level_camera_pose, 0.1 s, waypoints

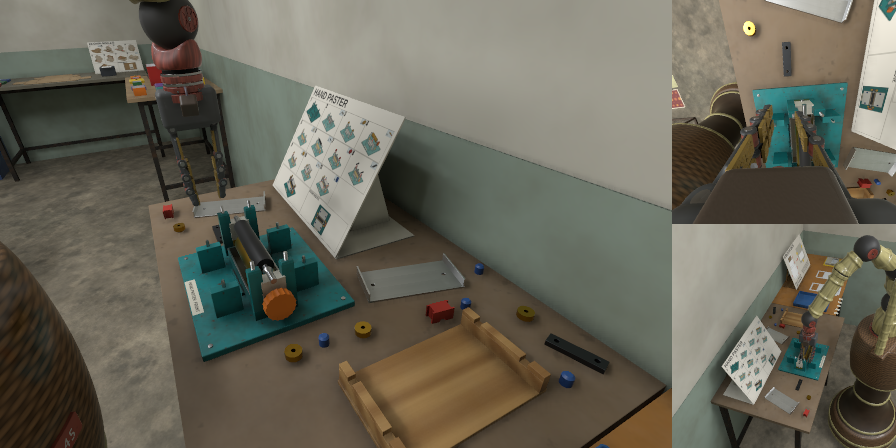R -249 278 647, 1 100 -1, 91 -1 42, 36. Base. Camera 433, -2 49 87, 100 3 0
R438570412501600499591499542036 B500500500

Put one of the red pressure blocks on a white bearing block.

R420573430500600500589500545036
